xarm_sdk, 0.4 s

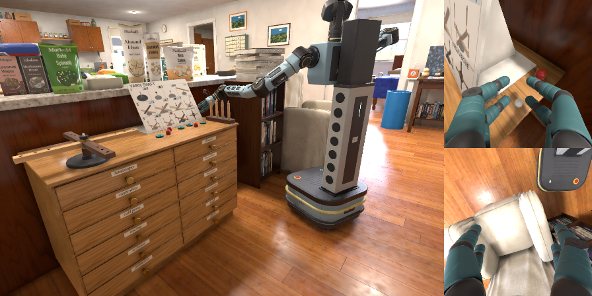R 322 -426 931, 0 0 -100, 0 100 0, 112, tips 19 -66 131, 19 66 131, -19 66 131, -19 -66 131. L 551 689 736, 29 77 -56, 94 -35 0, 25, tips 18 20 131, 19 -21 131, -19 -21 131, -19 21 131. Base. Camera -991 1277 1036, 84 -42 -34, -45 -89 -3
right.set_servo_cartesian([322.5, -426.1, 931.4, 180.0, -0.1, 180.0])
right.set_gripper_position(850)
right.move_thumb(18.6, -65.9, 131.2)
right.move_index(18.6, 65.7, 131.2)
right.move_middle(-18.6, 65.7, 131.2)
right.move_ring(-18.6, -65.7, 131.2)
left.set_servo_cartesian([551.4, 688.6, 735.9, 179.5, -56.0, 69.8])
left.set_gripper_position(188)
left.move_thumb(18.3, 20.4, 131.0)
left.move_index(18.6, -20.5, 131.3)
left.move_middle(-18.6, -20.6, 131.1)
left.move_ring(-18.6, 20.6, 131.1)
base.move(0.0, 0.0, 0.0)

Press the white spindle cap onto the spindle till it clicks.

right.set_servo_cartesian([322.2, -426.1, 931.4, 180.0, -0.1, 180.0])
left.set_servo_cartesian([552.3, 690.5, 714.7, 179.4, -56.0, 69.8])
left.move_thumb(18.3, 20.7, 131.7)
left.move_index(18.6, -20.2, 131.4)
left.move_middle(-18.6, -20.9, 131.5)
left.move_ring(-18.6, 21.0, 131.4)
base.move(0.1, -0.2, 0.0)
